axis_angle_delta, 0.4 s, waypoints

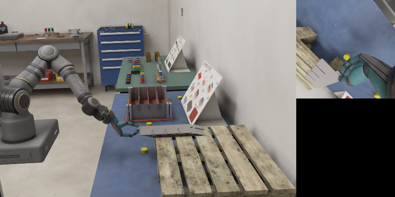R 549 25 893, 100 -2 0, 0 0 -100, 12, tips 13 27 104, 21 52 105, 5 51 105. Base. Camera 566 -1206 1444, 3 95 -32, 100 -4 -3

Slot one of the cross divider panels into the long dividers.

position: 0.8 0.0 0.0; gripper: 0.5; thumb: 0.0 0.4 0.0; index: -0.1 -0.5 0.0; middle: 0.0 -0.5 0.0
base: 0.0 0.0 0.0
